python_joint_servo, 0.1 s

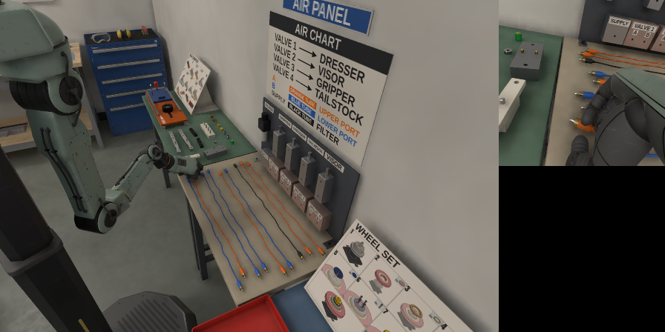R joints -27 -8 105 -33 -65 84, 538 137 7, 31 26 -92, 73 -68 5, 7, tips 23 37 128, 24 74 128, 8 52 90, -13 48 80. Torso joints 744. Base. Camera -123 -789 889, 61 52 -60, 65 -76 1
arm.servo_j([-0.478, -0.141, 1.827, -0.582, -1.127, 1.459])
arm.gripper.move(0.007)
arm.move_thumb(0.023, 0.037, 0.128)
arm.move_index(0.024, 0.074, 0.128)
arm.move_middle(0.008, 0.052, 0.090)
arm.move_ring(-0.013, 0.048, 0.080)
torso.move(0.744)
base.move(0.000, 0.000, 0.000)

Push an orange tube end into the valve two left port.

arm.servo_j([-0.449, -0.133, 1.814, -0.507, -1.128, 1.418])
arm.gripper.move(0.009)
arm.move_thumb(0.023, 0.036, 0.128)
arm.move_index(0.023, 0.077, 0.131)
arm.move_middle(0.007, 0.053, 0.089)
arm.move_ring(-0.013, 0.048, 0.079)
